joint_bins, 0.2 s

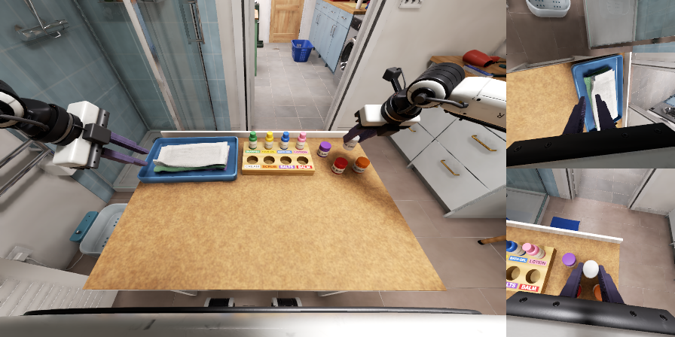R joints 94 61 -96 98 -106 65 41, 592 -340 106, 47 0 -88, 0 -100 0, 36. L joints 81 80 -75 119 -95 68 -51, 479 314 132, 43 -21 -88, 90 2 43, 24. Torso joints 292. Base. Head 0 50. Camera 147 0 476, 64 0 -76, 0 -100 0

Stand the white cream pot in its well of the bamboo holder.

128 124 129 141 122 135 145 66 128 128 128 128 128 128 128 48 128 128 128 128 128 128
